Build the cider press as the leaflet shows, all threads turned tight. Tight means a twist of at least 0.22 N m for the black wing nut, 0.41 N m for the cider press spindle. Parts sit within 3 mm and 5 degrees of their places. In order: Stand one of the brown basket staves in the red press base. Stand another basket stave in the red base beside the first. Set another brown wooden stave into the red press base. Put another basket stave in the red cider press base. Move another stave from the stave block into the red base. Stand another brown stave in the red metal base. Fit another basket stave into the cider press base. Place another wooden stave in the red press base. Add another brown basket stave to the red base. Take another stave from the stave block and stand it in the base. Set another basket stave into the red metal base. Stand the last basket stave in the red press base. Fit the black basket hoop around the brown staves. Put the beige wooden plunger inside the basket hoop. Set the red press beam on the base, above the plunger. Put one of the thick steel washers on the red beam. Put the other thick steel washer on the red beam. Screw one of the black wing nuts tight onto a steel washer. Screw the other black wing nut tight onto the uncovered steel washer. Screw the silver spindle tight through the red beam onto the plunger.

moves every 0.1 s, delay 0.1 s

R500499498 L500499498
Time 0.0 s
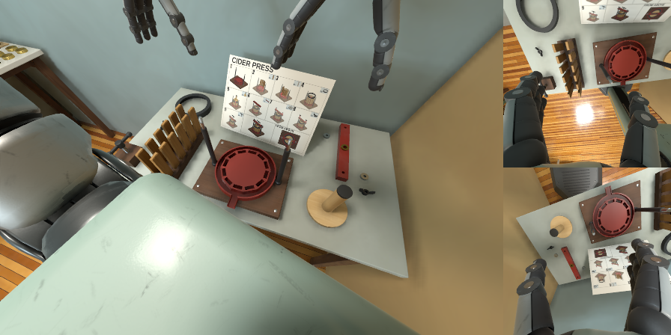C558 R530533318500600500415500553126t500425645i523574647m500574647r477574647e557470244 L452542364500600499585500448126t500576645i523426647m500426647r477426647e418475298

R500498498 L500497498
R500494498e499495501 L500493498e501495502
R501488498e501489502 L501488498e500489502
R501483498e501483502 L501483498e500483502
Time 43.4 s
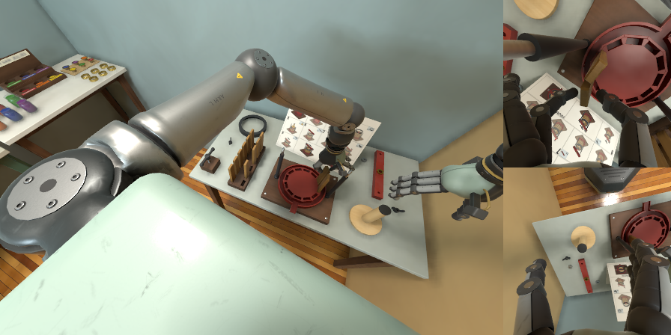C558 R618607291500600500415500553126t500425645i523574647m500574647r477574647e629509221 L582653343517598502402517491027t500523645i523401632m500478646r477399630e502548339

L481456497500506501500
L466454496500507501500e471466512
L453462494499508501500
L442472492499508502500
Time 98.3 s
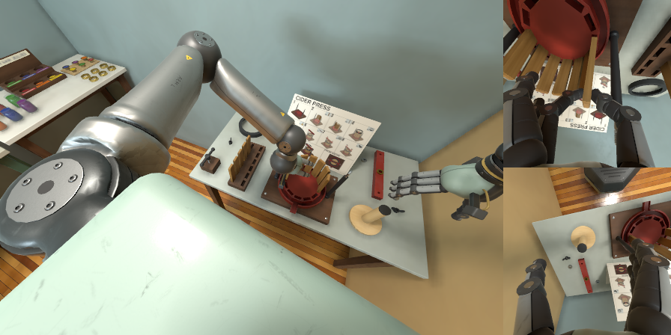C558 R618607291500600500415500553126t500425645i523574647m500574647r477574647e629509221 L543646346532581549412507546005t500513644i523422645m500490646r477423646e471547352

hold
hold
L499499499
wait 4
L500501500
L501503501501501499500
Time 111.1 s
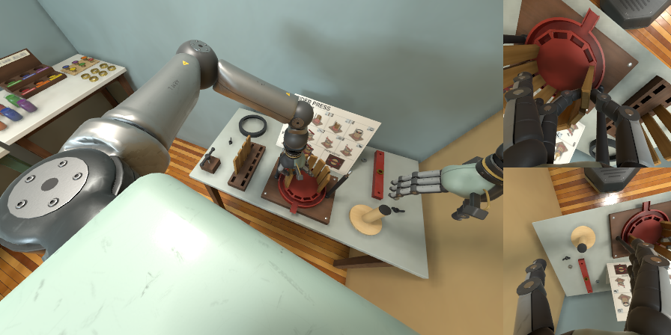C558 R618607291500600500415500553126t500425645i523574647m500574647r477574647e629509221 L543655340511599501401512492005t500511644i523414642m500489646r477421645e469551353

L498501499t500482492m500529484r500501500
Lt500494498m500511496
Lt500501500m500500501r500499500
Lm500499500r500499500
Lt500501500
L499499499t500501500m500500499
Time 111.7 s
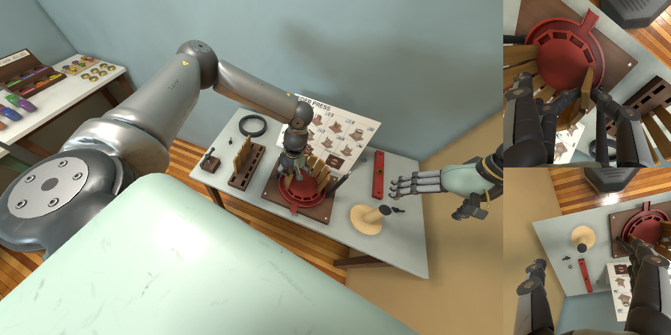C558 R618607291500600500415500553126t500425645i523574647m500574647r477574647e629509221 L542655340511599501401511492009t500513644i523414642m500486647r477421645e469551352

L499497499t500503499m500499499
L499494499t500508500i500495496m500494499r500492496
L499483500t500510500i500491494m500493499r500487492e500489501
L498472500500502500500t500507500i500487491m500494500r500483489e496482501
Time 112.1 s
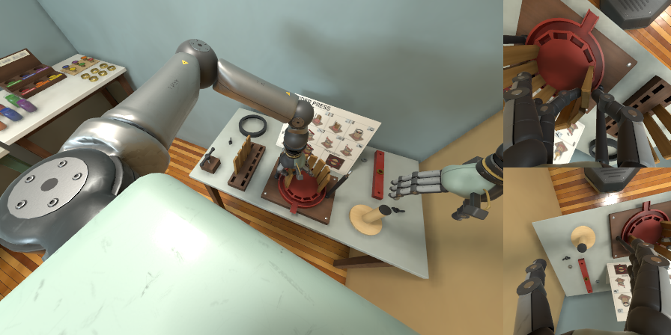C558 R618607291500600500415500553126t500425645i523574647m500574647r477574647e629509221 L542654340511599501401511492017t500517644i523412641m500483646r477417643e469551352

L491473503500513500500t500504501i500489492r500485489e488481502
L482480505500525500500m500499501r500489492e484483501
L481488506500531501500i500496496r500493494
L484495505500533501500i500497497r500496497
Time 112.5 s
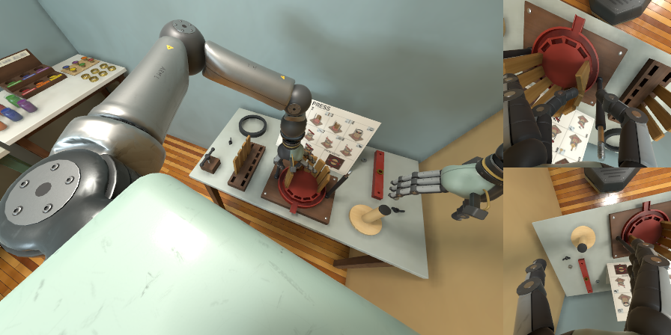C558 R618607291500600500415500553126t500425645i523574647m500574647r477574647e629509221 L538644341511599499402511517027t500523645i523400632m500479647r477400632e464542353

L485497506500534500500
L484498506500533500500i500498498r500499499
L482498507500533500500e494491499
L480499506500533501500
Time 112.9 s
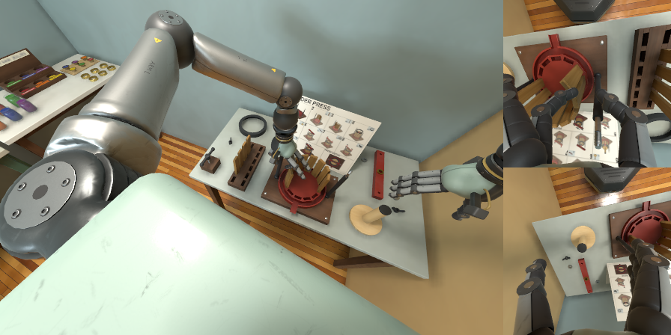C558 R618607291500600500415500553126t500425645i523574647m500574647r477574647e629509221 L531643344509599493423511562027t500523645i523398629m500479647r477398630e458539353

L479499507501534500500r500497497
L478499507501534500500
L478499508501534500500r500496496
L478500508501533501500r500496496e495491499
